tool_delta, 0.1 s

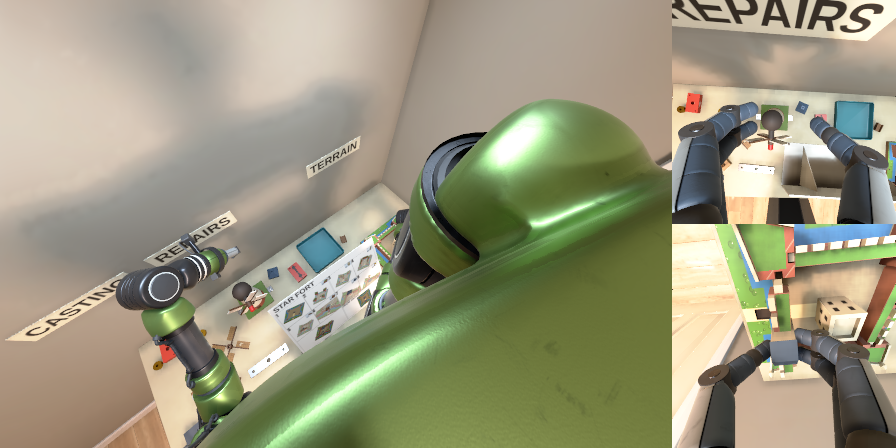R 337 889 372, 16 98 13, -64 0 77, 19, tips 0 -18 144, 12 18 146, -12 18 146. L -330 606 214, -26 90 34, 80 0 60, 58, tips 0 38 146, 12 -36 147, -12 -37 146. Base. Camera 1810, 0 87 49, 100 0 0

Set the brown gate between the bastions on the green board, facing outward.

R501499505500500501485t500513495i500491497m500489496 L500500500500500500499t500500500i500500500m500500500 B500500500
